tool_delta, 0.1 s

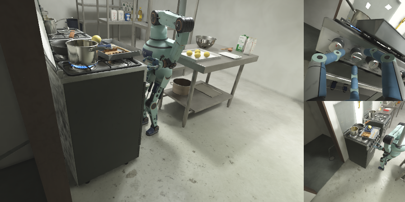R -4 462 1362, -83 -3 -56, -56 1 83, 54, tips 0 -35 146, 30 17 147, -30 18 146. Base. Camera 1314, 5 49 87, 100 -10 0

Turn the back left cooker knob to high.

R503495495498500500500t500500500i500500500m500500500 B500500500
